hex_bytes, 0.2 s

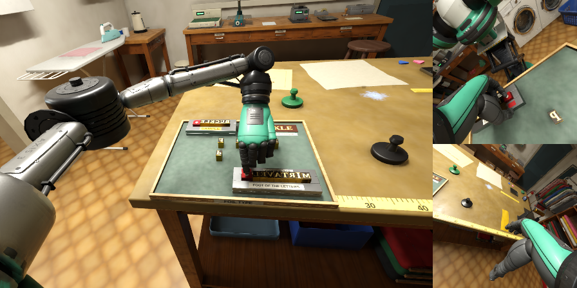R 528 57 41, 0 100 0, 43 0 90, 96, tips 15 -12 123, 21 106 124, 4 106 125, -13 107 122, -28 104 102. L 49 340 348, -1 100 0, 11 0 99, 17, tips 15 -25 124, 15 -69 126, 6 -43 74, -10 -40 66, -21 -39 60. Base. Head 26 31. Camera 399, -4 63 78, 100 7 0

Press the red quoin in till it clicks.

800800800800800800000800800800800800800800800800800800800800800800800803844800800800D3F800800800800800800800800800800800800800800800800800800800800
